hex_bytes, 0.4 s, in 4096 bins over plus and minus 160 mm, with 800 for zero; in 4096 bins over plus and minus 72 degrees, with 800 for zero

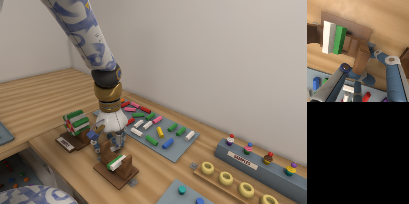R -95 413 421, 6 100 -7, -65 9 75, 51, tips 0 28 102, 32 17 147, -32 17 147. Base. Camera 1252, 3 48 88, 100 -7 0

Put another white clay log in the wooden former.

8017FE7E2800800800BF78008008007D48087F282980B7F8800800800
